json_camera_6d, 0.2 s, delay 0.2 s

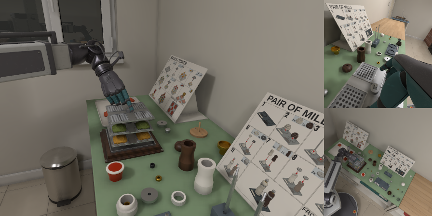R -126 -15 740, 37 77 51, 36 39 -85, 62, tips 15 -8 122, 15 102 119, 6 36 87, -8 32 78, -19 32 70. Base. Camera 452, 4 -92 -40
{"arm": {"position": [-0.126, -0.015, 0.740], "rotation": [0.856, -0.500, 0.134, 0.359, 0.387, -0.849], "gripper": 0.062, "thumb": [0.015, -0.008, 0.122], "index": [0.015, 0.102, 0.119], "middle": [0.006, 0.036, 0.087], "ring": [-0.008, 0.032, 0.078], "little": [-0.019, 0.032, 0.070]}, "base": [0.000, 0.000, 0.000]}

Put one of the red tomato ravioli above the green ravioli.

{"arm": {"position": [-0.126, -0.018, 0.741], "rotation": [0.847, -0.505, 0.165, 0.392, 0.383, -0.837], "gripper": 0.058, "thumb": [0.015, -0.004, 0.122], "index": [0.015, 0.098, 0.121], "middle": [0.006, 0.036, 0.087], "ring": [-0.008, 0.031, 0.077], "little": [-0.018, 0.033, 0.070]}, "base": [0.000, 0.000, 0.000]}
